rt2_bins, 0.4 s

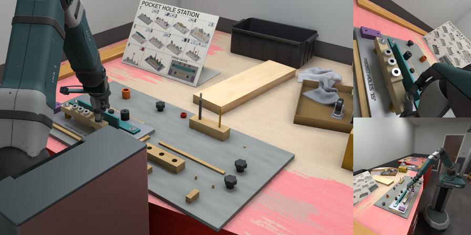R 394 -467 93, 0 0 -100, 56 -83 1, 11, tips 17 26 107, 19 58 108, 7 45 65. Base. Camera -537 294 779, 55 -67 -50, -77 -64 1

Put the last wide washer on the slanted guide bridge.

0 126 126 122 131 127 123 255 128 128 128 128 128 128 128 128 128 128 128 128
